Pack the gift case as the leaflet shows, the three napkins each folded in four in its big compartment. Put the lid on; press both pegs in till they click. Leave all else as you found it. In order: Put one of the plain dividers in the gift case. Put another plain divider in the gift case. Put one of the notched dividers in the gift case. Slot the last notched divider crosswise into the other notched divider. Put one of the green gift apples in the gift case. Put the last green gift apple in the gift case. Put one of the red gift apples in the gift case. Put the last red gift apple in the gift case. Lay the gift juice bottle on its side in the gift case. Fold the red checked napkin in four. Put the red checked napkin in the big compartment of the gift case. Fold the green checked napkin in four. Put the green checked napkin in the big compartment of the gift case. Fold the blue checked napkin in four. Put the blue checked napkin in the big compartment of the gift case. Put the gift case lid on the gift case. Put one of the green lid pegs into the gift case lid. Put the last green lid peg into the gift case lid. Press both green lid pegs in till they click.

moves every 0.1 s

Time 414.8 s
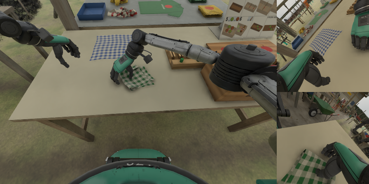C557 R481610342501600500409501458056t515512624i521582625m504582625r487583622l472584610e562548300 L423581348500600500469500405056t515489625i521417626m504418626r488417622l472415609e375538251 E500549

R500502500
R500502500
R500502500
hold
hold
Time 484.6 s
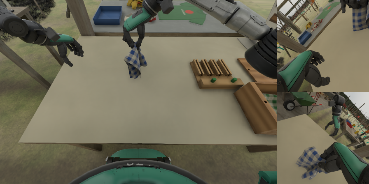C557 R496570354500600500400500495000t515536625i521550625m503549627r487547622l472590609e577535299 L427581351499600501469500405056t515489624i521418625m504418625r487417622l472415609e376541255 E500549

hold
B497497500
B491491498
B482482497
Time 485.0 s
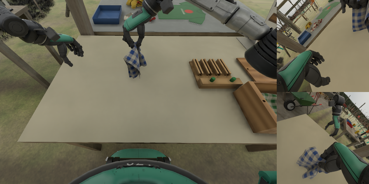C557 R497571353500600499400500495000t515536625i521550625m503549627r487547622l472590609e578535298 L429581350500600500469500405056t515489624i521418625m504418625r487417622l472415609e377541254 E500549

L503497497500500500500 B474474495
B467467494
B462462493
B460459493
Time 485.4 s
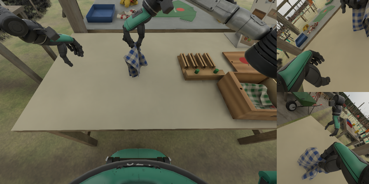C556 R499569349500600499400500493000t515536625i521550625m503549627r487547622l472590609e578534298 L430579345500600500470500404056t515489624i521418625m504418625r487417622l472415609e378540251 E500549

B459459492
B461461492
R500500501 B465465493
B471471495
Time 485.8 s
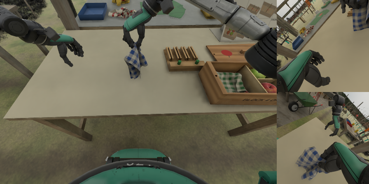C556 R499568351499600500400499494000t515536625i521550625m503549627r487547622l472590609e578534299 L431579348499600501470500405056t515489624i521418625m504418625r487417622l472415609e378540254 E500549

B478478496
B486486498
hold
hold
